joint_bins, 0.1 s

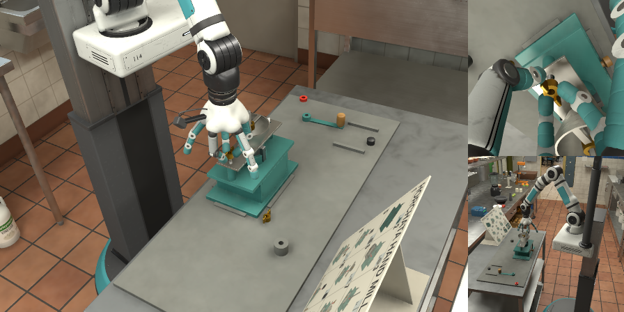R joints 11 28 116 -2 37 -111, 515 -94 176, -2 -2 -100, -20 98 -2, 20, tips 0 -13 145, 89 -29 145, 12 16 146, -12 17 145, -89 -29 145. Torso joints 853. Base. Camera 1179 -685 883, -57 53 -63, 72 69 -8

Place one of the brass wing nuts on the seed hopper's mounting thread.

128 129 128 128 127 128 8 128 128 128 128 128 128 128 128 128 129 128 128 128 128 128 128 128 128 128
